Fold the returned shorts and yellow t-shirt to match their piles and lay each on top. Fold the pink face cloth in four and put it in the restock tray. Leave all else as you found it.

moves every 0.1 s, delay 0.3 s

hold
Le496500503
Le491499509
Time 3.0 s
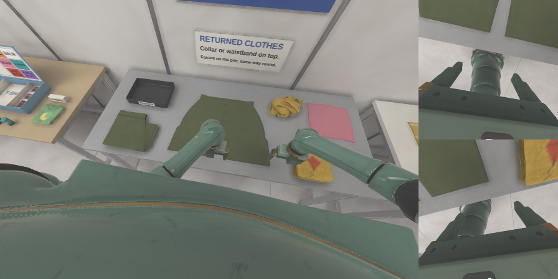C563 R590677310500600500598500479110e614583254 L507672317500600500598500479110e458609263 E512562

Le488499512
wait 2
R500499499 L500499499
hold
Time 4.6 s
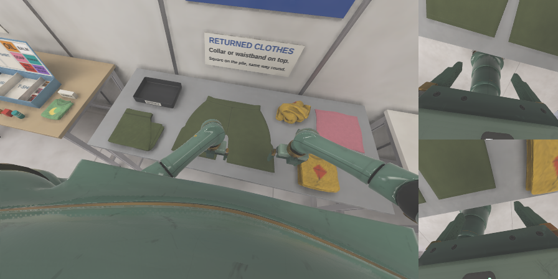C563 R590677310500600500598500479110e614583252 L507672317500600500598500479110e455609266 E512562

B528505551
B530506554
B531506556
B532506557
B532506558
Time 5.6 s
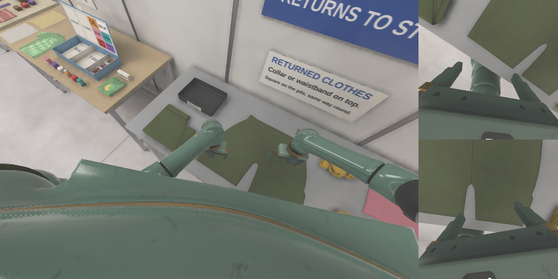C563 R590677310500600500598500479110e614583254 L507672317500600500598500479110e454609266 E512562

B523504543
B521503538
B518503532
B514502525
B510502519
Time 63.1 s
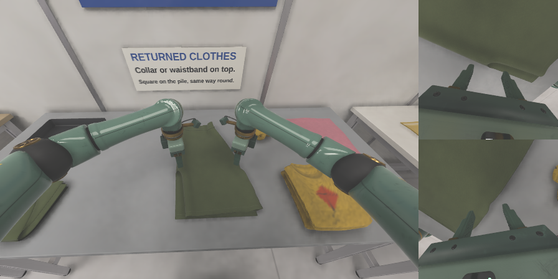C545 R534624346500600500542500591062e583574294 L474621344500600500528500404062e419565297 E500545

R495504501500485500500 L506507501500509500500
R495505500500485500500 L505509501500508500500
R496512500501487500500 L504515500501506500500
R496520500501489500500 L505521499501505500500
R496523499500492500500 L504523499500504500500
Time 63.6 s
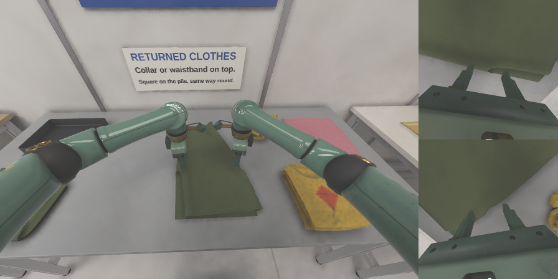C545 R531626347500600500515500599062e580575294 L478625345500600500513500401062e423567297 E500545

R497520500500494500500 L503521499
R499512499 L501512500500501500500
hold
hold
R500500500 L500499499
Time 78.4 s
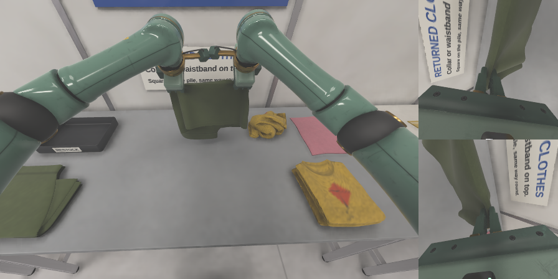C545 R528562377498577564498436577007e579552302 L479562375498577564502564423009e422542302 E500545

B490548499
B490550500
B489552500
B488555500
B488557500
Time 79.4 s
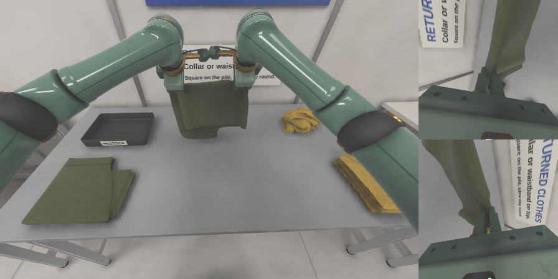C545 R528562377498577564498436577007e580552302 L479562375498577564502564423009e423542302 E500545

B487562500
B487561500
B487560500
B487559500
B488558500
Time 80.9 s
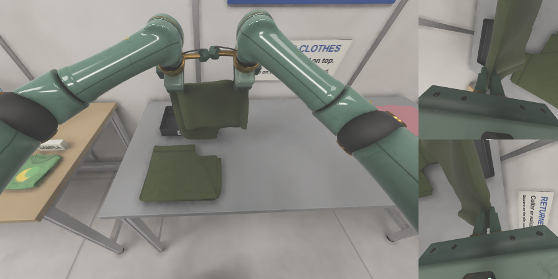C545 R528562377498577564498436577007e580552302 L479562375498577564502564423009e423542302 E500545

B494526500
B495522500
B496518500
B497514500
B498509500
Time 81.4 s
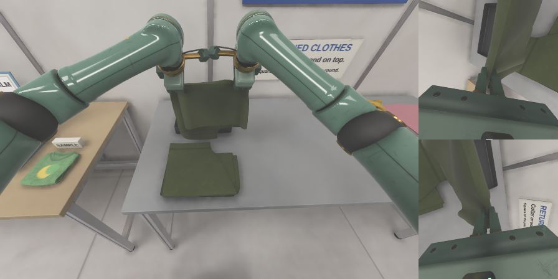C545 R528562377498577564498436577007e580552302 L479562375498577564502564423009e423542302 E500545

B499504500
hold
hold
hold
hold
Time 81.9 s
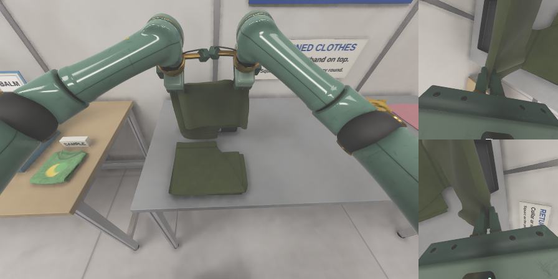C545 R528562377498577564498436577007e580552302 L479562375498577564502564423009e423542302 E500545

hold
hold
hold
hold
hold
L500499499
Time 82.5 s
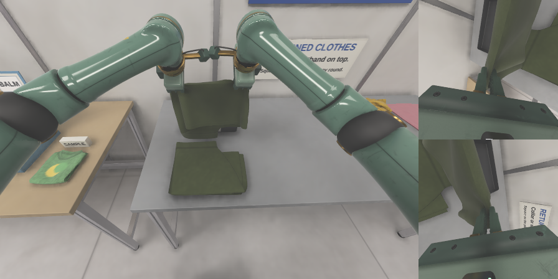C545 R528562377498577564498436577007e580552302 L479562375498577564502564423009e422542302 E500545

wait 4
R498501504 L498501504
R496504510 L496503510
R494506515 L494506515
R494507517 L494508516
R494509514 L494509514
R494510511502499500500 L495510511
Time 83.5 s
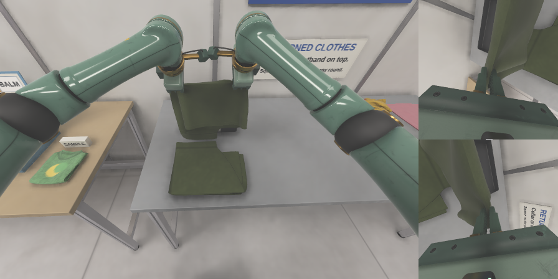C545 R527564380498577564498436577007e576551302 L478564378498577564502564423009e423543302 E500545

R496510507 L496510507
R498510503 L497510503
R499511497 L499511497
R500512491 L500512491
R500513487 L500513486
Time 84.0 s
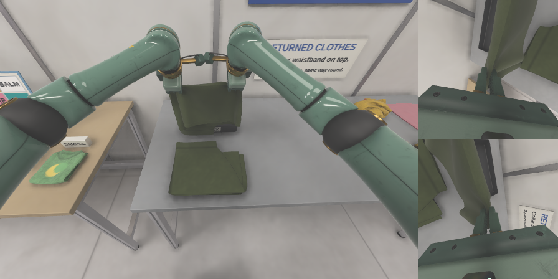C545 R524569386498577564497436577007e573552303 L476569384498577564502564423009e425546303 E500545

R501513484 L500513484
R500513483 L500513483
R500513483 L500512483
R500513485 L500513484501500500500
R500513486 L500512485
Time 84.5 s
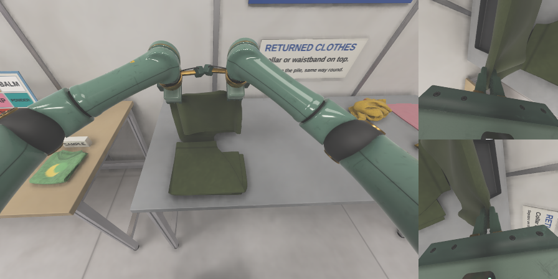C545 R524575382498576565497435576007e576558301 L475576380498577564502564423009e421550301 E500545

R501513486501500500500 L501512486501500500500
R501512486 L501512486
R500512486502500500500 L501512486501500500500
R500512486 L500512486502500500500
R500513486 L500513486
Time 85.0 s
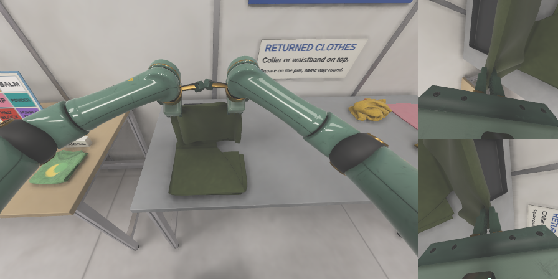C545 R524583374498576565497435576007e581564298 L476583373498576565502565424009e416555299 E500545

R501512486501500500500 L501512486
R501512486502500500500 L501512486501500500500
R500512486 L500512486
R500513486501500500500 L500513486501500500500
R501513487501500500500 L500512486502500500500
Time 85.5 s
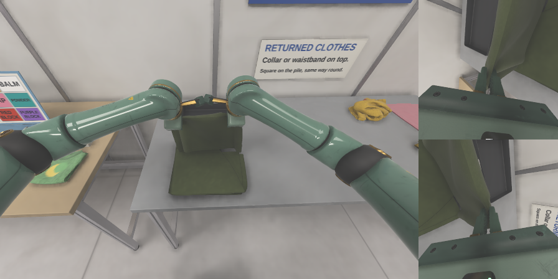C545 R524590367498574567497433574007e585570295 L476590366498574567503567426008e413559296 E500545

R501513486501500500500 L501512486
R501512486502500500500 L501512486
R501512486 L501512486501500500500
R501512486501500500500 L501512486
R500512486501500500500 L501511486502500500500
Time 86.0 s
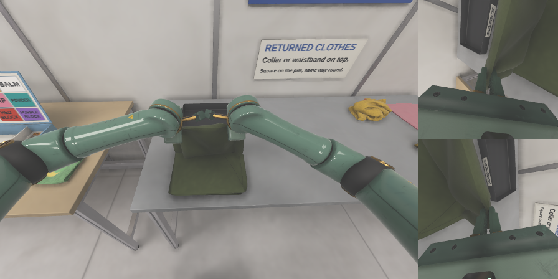C545 R524596360498573569497431573007e588575292 L476596359498573569503569427008e410564294 E500545

R501511487 L501511486
R501509490501500500500 L500509489
R500506492 L500506492501500500500
L500503496
hold
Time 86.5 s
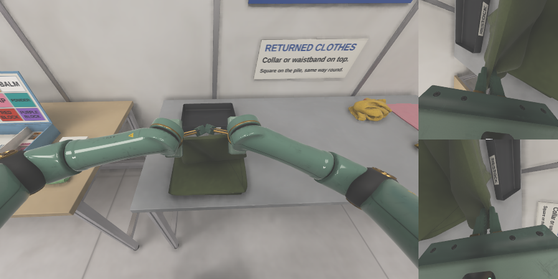C545 R525603353498571570497430571007e591580288 L476603352498571570503570429008e409568291 E500545

hold
hold
R500499499501500500500
hold
L500499499
hold
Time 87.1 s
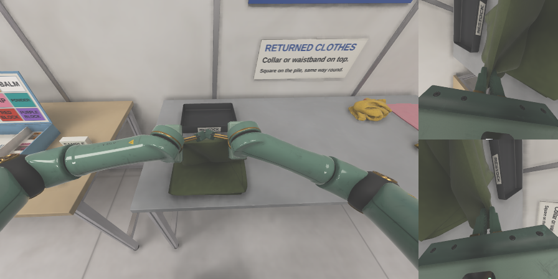C545 R525605352498571570497430571007e591581287 L476605350498571571503571429008e408569290 E500545

hold
R500502497 L500501497
R501504494501500500500 L500504494501500500500
R501507490502500500500 L500507490502500500500e498503498
R501509488503500501500 L501510487503500500500
R501511486503500501500 L501511485
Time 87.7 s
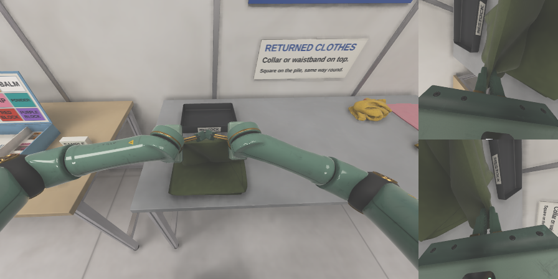C545 R525605351498571571497429571007e591581286 L476605349498571571503571429008e408570290 E500545

R501512485503500500500 L501511484502500500500
R500512485503500500500 L501511485503500500500
R501512485503500500500 L501512485503500501500
R501512485503500500500 L501512485503500501500
R501512485503500500500 L501511485503500500500
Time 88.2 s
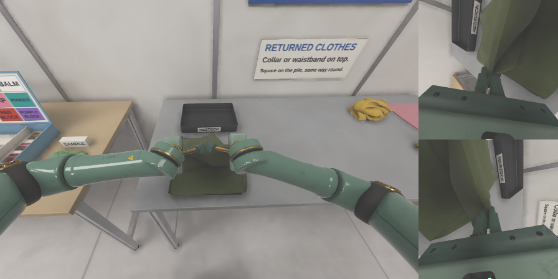C545 R525611344497567574498426567007e594586281 L477611342498568574503574432008e407574287 E500545

R500512485 L501511484503500500500
R500512485502500500500 L500511485
R501512485503500500500 L501512485502500500500
R501512485503500500500e505504491 L501512484503500500500
R501512485503500501500 L501512484503500500500
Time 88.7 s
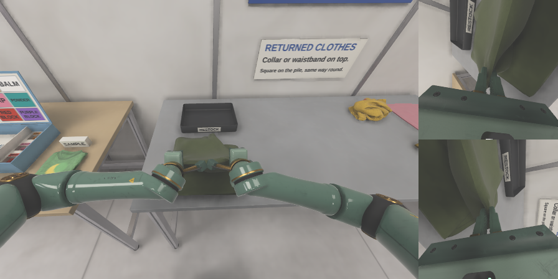C545 R525617337497564577498423564007e596590277 L477616335497564577502577436008e407579284 E500545

R500512485 L500512484502500500500
R500512484502500500500 L500512485502500500500
R501512485503500500500 L500512485502500500500e501508494
R501512485 L501512485502500500500e502508495
R501511486502500500500 L501511485502500500500e502509494
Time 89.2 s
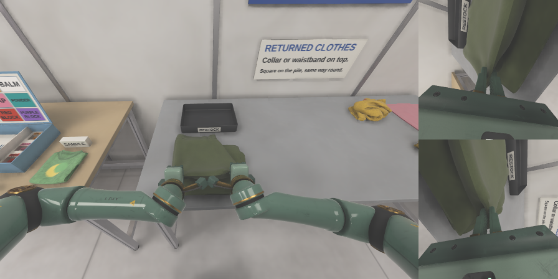C545 R526624330497561579498420561007e598593272 L477623328497561579502579439008e407585280 E500545

R500509488502500500500 L500509488e502508493
R500507491 L500507490501500500500e501506494
R500504494 L500503494501500500500e501503497
L500501497
hold
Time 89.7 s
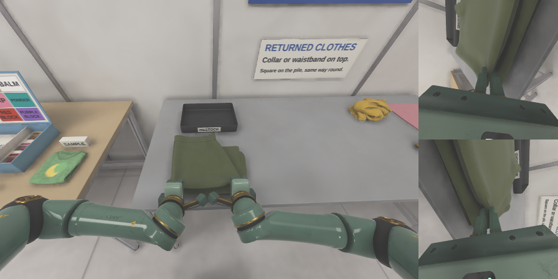C545 R526629323497557582498418557007e599597267 L478629321497558581502581442008e407589276 E500545

hold
hold
R500500498 L500500497
R500500496 L500501496
R500500495 L501501494
R501500495 L501501495
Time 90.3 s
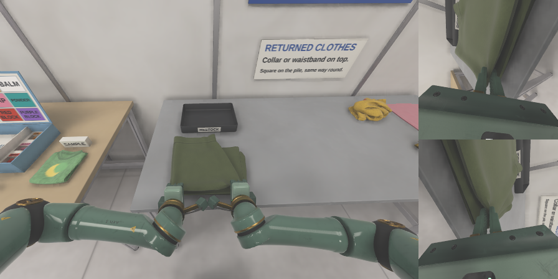C545 R526631321497557582498418557007e599597266 L478630319497557582502582443008e407590276 E500545

R501500496
R500500498 L500500498
hold
hold
R500499496500500499521 L500499496500499500519
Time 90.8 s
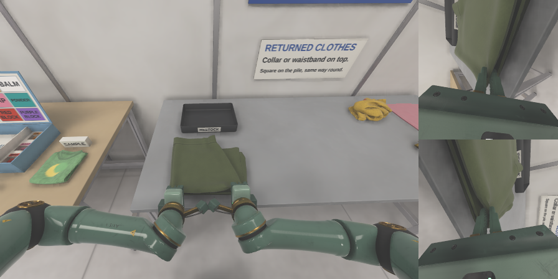C545 R526631319497557582498418557007e599598265 L478631318497557582502582443008e408591275 E500545

R500498493 L500498494
R500498494 L500498495
R500499497 L500499497
R500499492 L500499492
R500499484 L500498485
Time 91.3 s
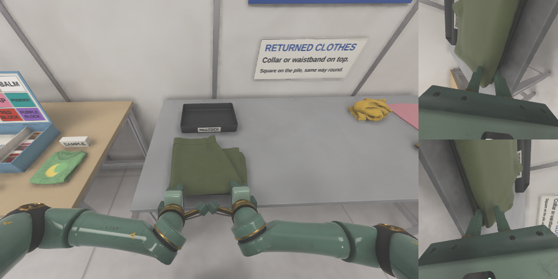C545 R526631318497557582497418557028e599599264 L478631316497557582502582443027e408592274 E500545

R501499481 L500498481
R500499482 L500499482
R500499488499500500500e500502496 L500499488499500500500e501503496
R500498494497500500500 L500498494497500500500
R500496498496500500500 L500496498496500500500
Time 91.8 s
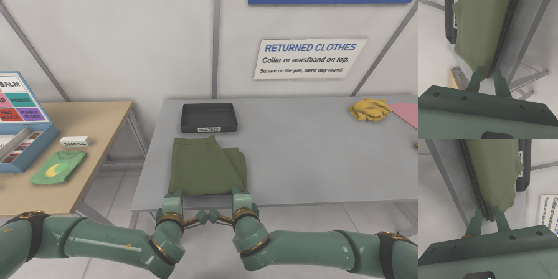C545 R526630311497557582497418557028e600601260 L478630309497557582502582443027e408595270 E500545

R499494499495500500500 L500494499495500500500
R499491499494501500500 L499491499494500500500
R499488499494501499500 L499489499494500500500
R499486499494500499500 L499486499494500500500
R499484499494500500500 L499484500494500500500
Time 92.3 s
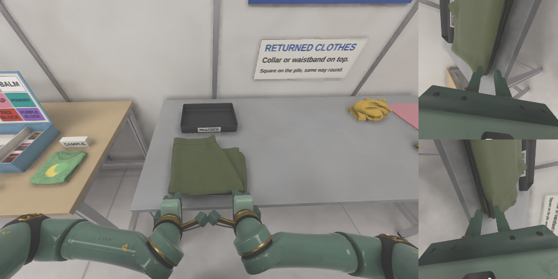C545 R526629309497562578498422562028e599601260 L478628307497563578502578437027e407595270 E500545

R499482500494500500500 L499482500494500500500
R498480501494500500500 L499480501494500499500
R498478501494500500500e484505503 L499479501495500499500e505500503
R499478501495500499500e482506503 L498479501495500500500e507502504
R499481501496500499500e481507501 L498481501496499500500e508503502
